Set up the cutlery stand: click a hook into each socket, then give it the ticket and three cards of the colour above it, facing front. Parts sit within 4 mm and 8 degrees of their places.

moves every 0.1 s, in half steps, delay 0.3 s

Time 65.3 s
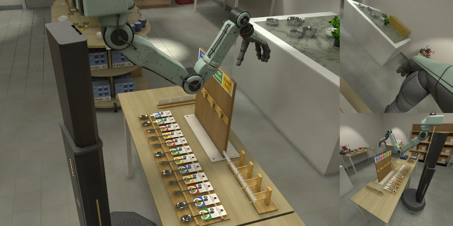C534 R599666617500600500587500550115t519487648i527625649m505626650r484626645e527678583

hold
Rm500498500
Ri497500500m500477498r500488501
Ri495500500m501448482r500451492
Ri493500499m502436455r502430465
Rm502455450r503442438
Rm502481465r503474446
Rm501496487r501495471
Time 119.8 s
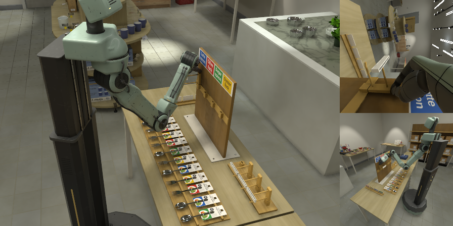C534 R544711678560569541456486589000t517551647i522562650m508555574r486552565e487737589

Rt500497500m500498504r500500504
Rt500498500i501500500m500498507r500499506
Rm500498508r500498506
R503532506t502518493i505482493m500499506r500498505
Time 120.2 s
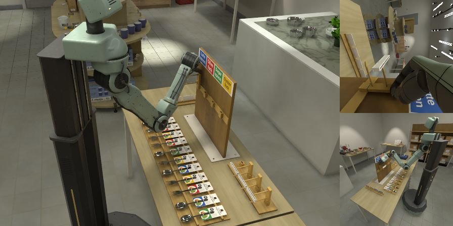C534 R545711678561568542455486588000t518547647i523562650m508555571r486552564e487737588

R503530506t503522491i506478490m500500501r500500501
R498526504490500505500t504534482i506463478r500501499
R500518500490502505500t504526486i504471483m500500497r500501497
R504498504492504503500t507520489i507476487r500500499
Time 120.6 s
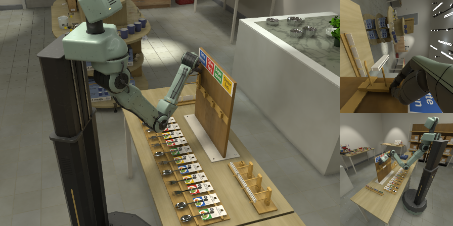C534 R545710678561567542455485588000t519551645i528561650m508553580r486550571e487737588

R502492502492508499500t506500497i504497497m500499504r500498503
R500488502494508499500t503478502i500521503m500499509r500497508
Rt502470503i499530503m500500511r500497508
R500498498t501475504i498526503r500500507
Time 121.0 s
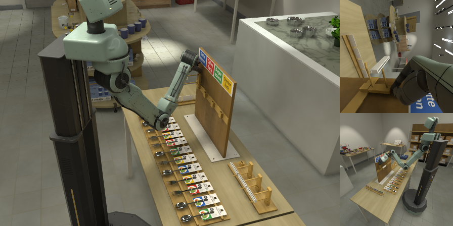C534 R545711678561570537457489590000t514552643i523560649m508553578r486551569e488736590

Rt501488502i498510500
Rt500496502i498500499
R498498498t500499502i498498499
R491490495t500501502i499498499
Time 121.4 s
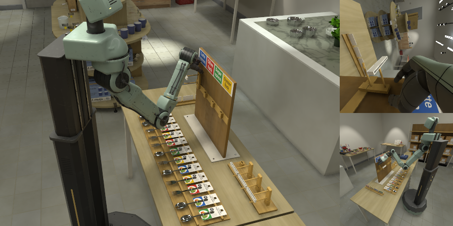C534 R544710678562571534460491591025t519527646i523588652m508552589r486548579e488735592

R487484485t500502502
R481482470t500502500
R487496449500500498500i499499500
R503518427498502498500t499501499
